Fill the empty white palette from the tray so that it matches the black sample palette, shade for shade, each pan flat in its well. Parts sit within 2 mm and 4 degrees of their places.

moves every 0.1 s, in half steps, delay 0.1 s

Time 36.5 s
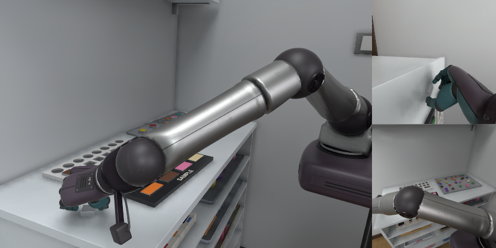C515 R451585394492572569401500488022t515521624i515573626m507543574r490540566l479539560e554511403

Ri500494500
Rt500504500i500494500
Ri500494500
R504496502498500500500t500504500i500494500
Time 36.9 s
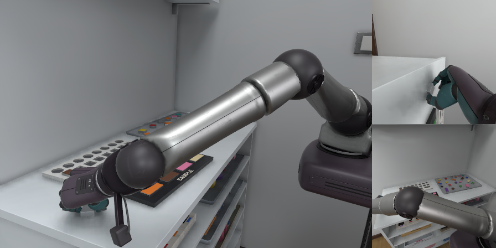C515 R450586395492572569401500488014t515525624i515566626m507543574r490540566l479539560e554511403

R502482502490500499500t500502500i500496499
R502468504478500498500t500507498i501492497m500500498r500500498l500500498
R500464506466500497500t501511497i502489496m500500497r500500497l501500497
R503474508455500496500t501512497m500500497
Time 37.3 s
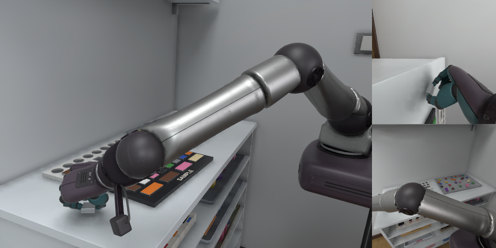C515 R450583395493578562401500488013t515525624i515564625m507544572r490540564l479539558e554506406

R503486510452500496500t501513497i502489497m500500497r500500497l501501497
R503492510449500494500t501512497m500500497r500500497
R503492510451500494500m500500497l500500498
R501492510451500494500m500500497r500500497l500500498
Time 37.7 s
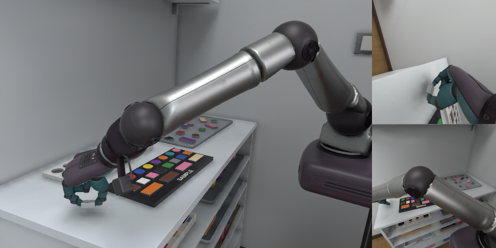C515 R451582395495593538401500488013t515526624i516564625m507544569r490540561l479540555e554496416

R501494510451500494500
R501496510449500494500m500500497r500501497l500501498
R501498510449500494500
R501498510449500494500m500500497r500501498l500501498
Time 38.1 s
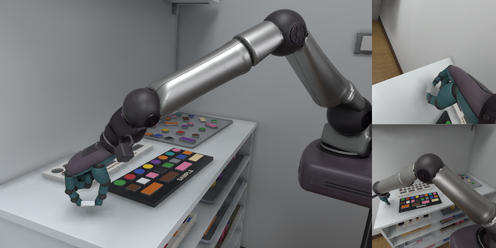C515 R450582396499600510401500488013t515526624i516564625m507544565r490541558l478541553e551490429

R501496510451500494500
R501498510451500494500
R503500510449500494500m500501499r500501499l500501499
R501502510449500494500
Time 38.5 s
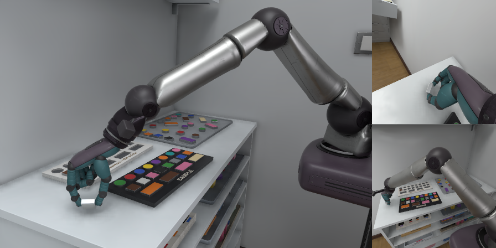C515 R450582396502598482401500488013t515526624i516564625m507544563r490541557l478541551e547489445

R503504510449500494500
R501504510449500494500r500502499
R501504510449500494500
R501504510449500494500
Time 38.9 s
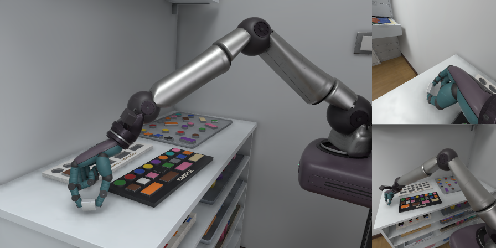C515 R450583396505589454401500488013t515526624i516564625m507545563r490543556l478542551e542495465

R501506510451500494500
R501506508453500496500
R500508506466500497500
R502508504
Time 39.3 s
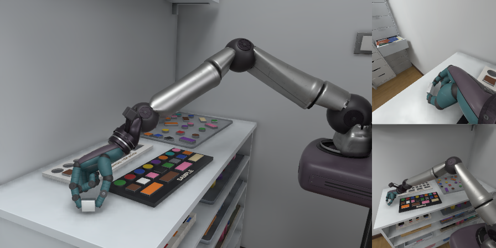C515 R450583397508574433401500489013t515526624i516564625m507545563r490543555l478542551e539510483

R502508502
R504506500t502509498i501492498
Rt500503499i500497499
Rt500499500i500501500
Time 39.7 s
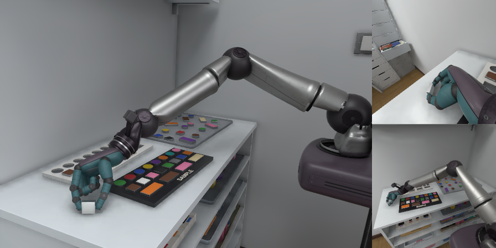C515 R450585397508572431401500489014t515526624i515565625m507545563r490543555l478542551e539513485

Rt499497500i500503500
Rt500495500i501505500
Rt500492500i500510500m500499505r500498504l501498504
Rt500496500i499508500m500498507l500499503
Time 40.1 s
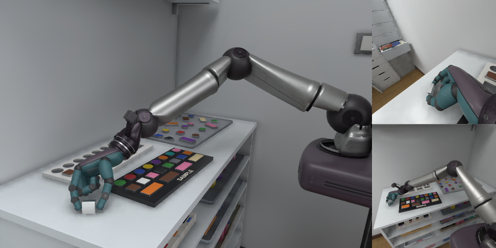C515 R450585397508572431401500489022t515520624i516571625m507544564r490543556l478541551e539513485

Ri499504500m500499508r500498507l501498506
R502496500502500500500m499500506r500499504l500499503
R502490498510500501500m499501504r500500504
R504480496522500502500r500500502l500500502
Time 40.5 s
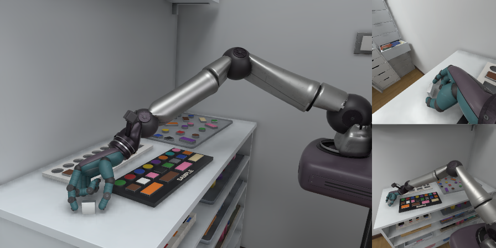C515 R450585397508573432401500489025t515519624i515575625m506543573r490541563l478540556e539511484

R503474494535500505500r500500502
R505472492545500506500m500500501r500500502
R503474492549500506500l500500502
R503478490549500506500r500499501
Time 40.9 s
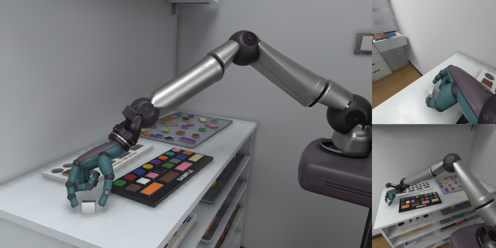C515 R451581396506586450401500488025t515519624i515575625m506543574r490541565l478540558e542497468

R501484492549500506500l501500501
R503490490549500506500
R503492490551500508500
R503494490551500508500
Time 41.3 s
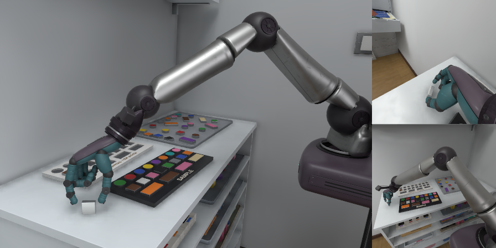C515 R451580395503597475401500488025t515519624i515575625m506543574r490540566l479540559e547489448

R503494490551500508500e526498396
R503496490551502506500e522508404
R503498488551502506500
R505500488551500506500
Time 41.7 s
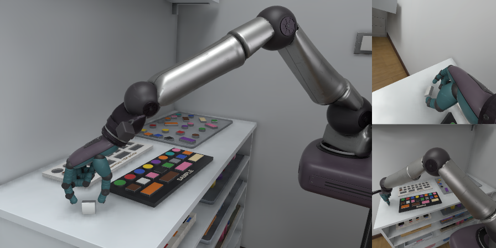C515 R450580395500600504401500489025t515519624i515575625m506543574r490540566l479540559e551489432

R505502488551500506500
R505504488549500508500
R503506490549500508500
R503510490549500508500
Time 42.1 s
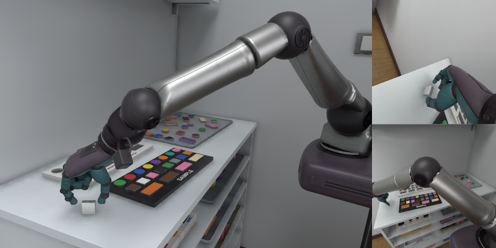C515 R451580394496595532401500489025t515519624i515575625m506543574r490540566l479540559e553494418

R503512492551500506500
R505514492551500506500
R503514492551500506500
R503512494547500506500
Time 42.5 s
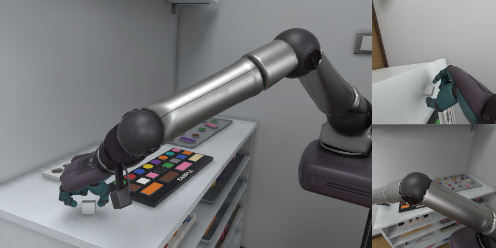C515 R451582393493581558401500489025t515519624i515575625m506543574r490540566l479540559e554504407

R504508496533500505500
R504504498518500503500
hold
R502498502
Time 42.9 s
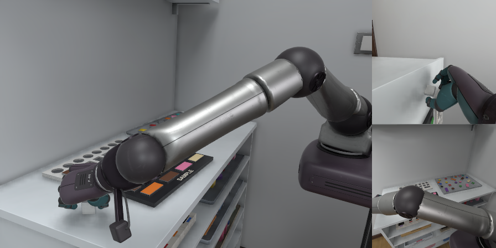C515 R451583393492571570401500489025t515519624i515575625m506543574r490540566l479540559e555511403

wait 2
R504504504t500502500i500497500
R504508506t501507500i501493499m500500498r500501498l500500498
R504508506t500504500i500495500m500500501r499500500l500499500
Rt500503500i500496500m500500501
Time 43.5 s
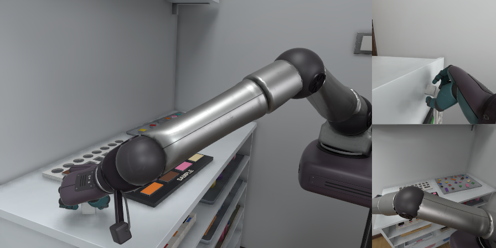C515 R451584394492571570401500489019t515523624i516571625m506543573r490540565l479540559e555511403

Rt499503500i499497500r500500501l500500501
R502500502i500495500
Rt500503500
Rt500504500i500495500
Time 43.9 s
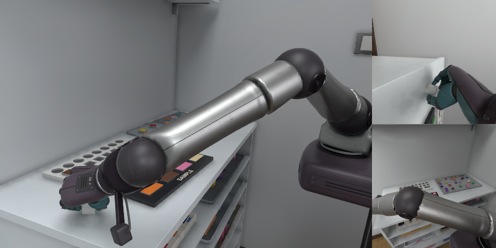C515 R451585394492571570401500489015t515525624i515567625m506543574r490540566l479539559e554511403

Rt500501500i500498500
Rt501506499i501494498m500500498r500500499l500500499
Rt501510498i501490497m500500497r500500497l500500497
Rt501511497i501489497m500500497l501500497
Rt501512497i501489497m500500497r500500497
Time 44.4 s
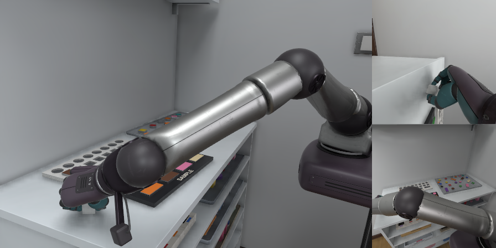C515 R451585394492571570401500489013t515526624i515565625m506543572r490540564l479539558e554511403

Rm500500497r500500497l501501498
Rm500500497l500500498
R504496502498500500500m500500497r500500497l500500498
R502484502488500499500m500500497r500500497l500500498
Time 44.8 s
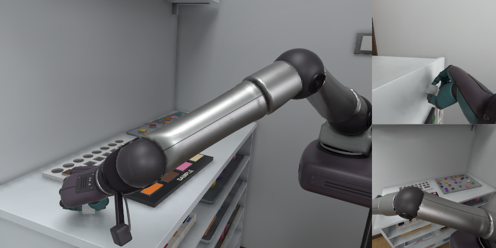C515 R451585394492571570401500489012t515527624i515565625m506543568r490540561l479540555e554511403

R502474504478500498500
R500472506464500497500m500500497r500501498l500501498
R503480508457500495500
R503486508451500494500
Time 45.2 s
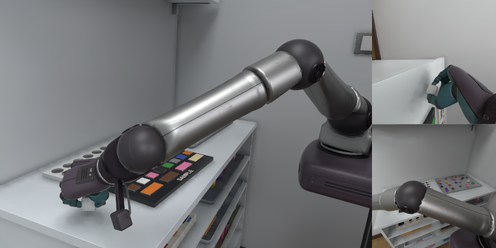C515 R451582394493580559401500489012t515527624i515565625m506544565r491541558l479540552e555503408

R501490510451500494500m500501498r499501499l500501499
R501492510449500494500
R501494510449500494500
R501494510449500494500m500501500r500501499
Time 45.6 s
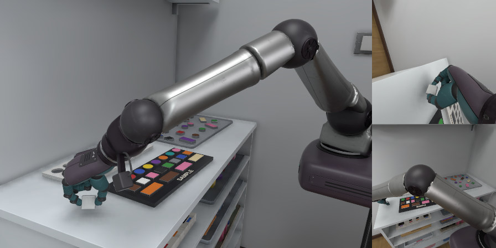C515 R451581394496594534401500489013t515527624i515565625m506544563r490541557l478542551e553494419

R501496510451500494500
R503496510451500494500
R503498510451500494500
R501498510450500496500
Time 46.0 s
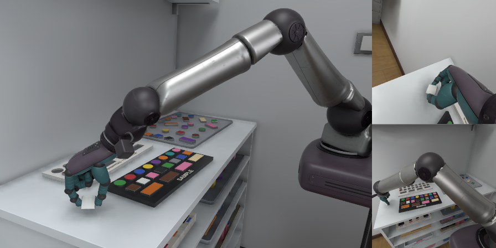C515 R451582395500600507401500489013t515527624i515565625m506545563r490542556l478542551e551489432

R501500512449500494500
R501502510449500494500
R501502510449500494500
R501504510451500494500
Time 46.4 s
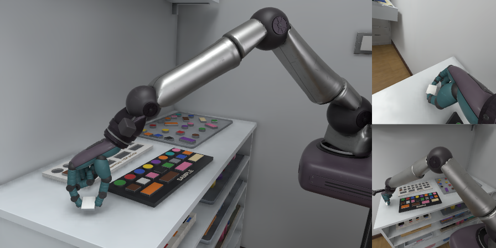C515 R451582395503597478401500489013t515527624i515565625m506545563r490542556l478542551e546490449

R501506510451500494500
R501508510449500494500
R503510510449500494500
R503512510449500494500
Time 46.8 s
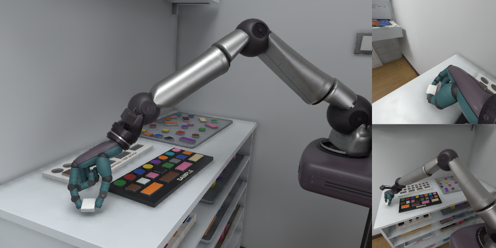C515 R451583395506587451401500489013t515527624i515565625m506545563r490542556l478542551e541498469

R503512508452500496500
R500514506466500497500
R500512504
R502508502
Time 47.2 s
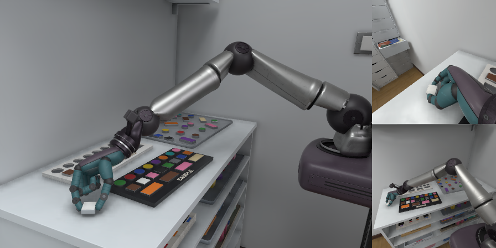C515 R451585396508573432401500489013t515527624i515565625m506545563r490542556l478542551e539512484

R504506500498500500500t500508498i501492498r500501500
Rt500503499i500497499
Rt500499500i500501500r500499500
Rt500497500i500503500r500499500
